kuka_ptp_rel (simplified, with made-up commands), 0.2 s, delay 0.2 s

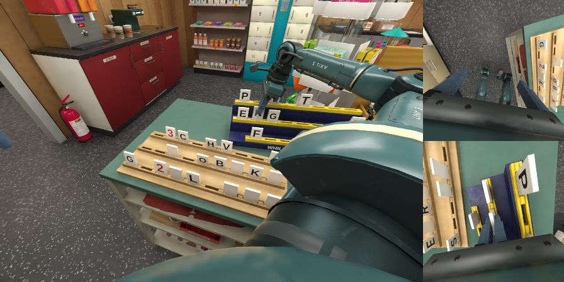R joints 78 95 -75 86 -79 83 -47, 376 -578 136, 20 15 -97, 61 -80 1, 6. L joints 124 28 -100 89 -60 97 -120, 448 106 307, 0 0 -100, 0 -100 0, 110. Torso joints 336. Base. Head -43 41. Camera 91 -57 472, 55 -51 -66, -68 -73 0

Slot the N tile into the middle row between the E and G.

R: PTP_REL {A1 -0.25, A2 -0.09, A3 -0.24, A4 -0.23, A5 0.10, A6 -0.43, A7 -0.22}
R: GRIP(0.0)
L: PTP_REL {A1 -0.02, A2 -0.13, A3 -0.01, A4 -0.13, A5 0.00, A6 0.02, A7 -0.01}
